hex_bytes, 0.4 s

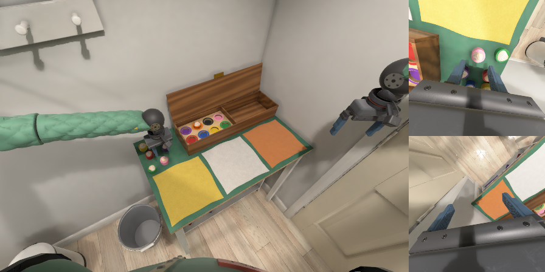R 496 468 407, 0 100 0, -100 0 4, 110. L -199 717 503, 0 100 0, -87 0 -50, 51. Base. Head 2 50. Camera 813, 0 77 64, 100 0 0

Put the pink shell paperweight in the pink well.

7F27F980A800800800000810821AA28008008008A2800800800800800
